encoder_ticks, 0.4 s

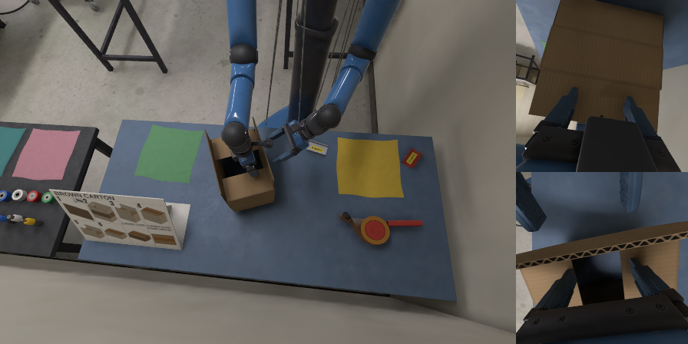R joints -21 26 76 7 -104 73, 537 -11 201, -8 10 -99, 77 64 0, 94. L joints -4 -12 113 41 -63 128, 475 56 240, 53 -63 -57, 77 64 0, 81. Torso joints 842. Base. Camera 833 208 1067, -29 -19 -94, -41 91 -6
1808,2341,2911,2128,866,2873,94,2002,1910,3336,2519,1327,3502,81,842,0,0,2048

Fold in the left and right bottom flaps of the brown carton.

1809,2341,2909,2129,868,2873,94,2017,1899,3382,2495,1276,3523,81,842,0,0,2048
